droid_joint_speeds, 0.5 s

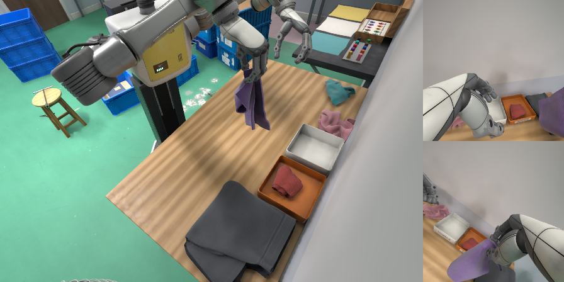R joints 101 45 -58 110 78 -93 73, 614 -3 1248, 0 0 -100, 97 24 0, 0, tips 18 45 133, 25 62 135, 6 60 135, -12 57 131. L joints 81 91 -61 138 70 -59 108, 581 222 1191, 18 -54 -82, -95 -31 0, 55, tips 13 -15 134, 25 -87 135, 7 -87 135, -11 -87 131. Torso joints 694. Base. Camera 955 -396 1601, -51 36 -78, 64 76 -7

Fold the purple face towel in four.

[-0.06, 0.04, 0.06, 0.02, 0.03, 0.11, -0.23, 1.00, 0.000, 0.000, 0.000, 0.000, 0.000, 0.000, 0.000, 0.000, 0.000, 0.000, 0.000, 0.000, -0.06, -0.02, 0.00, -0.05, 0.04, 0.18, -0.14, 0.47, 0.000, 0.000, 0.000, 0.000, 0.000, 0.000, 0.000, 0.000, 0.000, 0.000, 0.000, 0.000, 0.000, 0.000, 0.000, 0.000]
